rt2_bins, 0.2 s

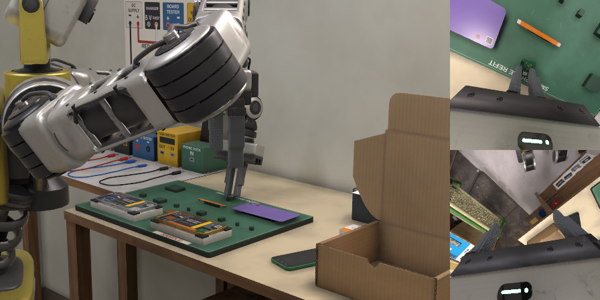R 300 -190 288, 0 0 -100, 0 100 0, 110. L 483 487 30, -23 -24 -94, -72 69 0, 14. Base. Camera 50 -1222 521, 23 95 -21, 97 -23 0

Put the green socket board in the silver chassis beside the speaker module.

0 128 128 128 128 128 128 0 127 128 126 128 128 128 233 128 128 128
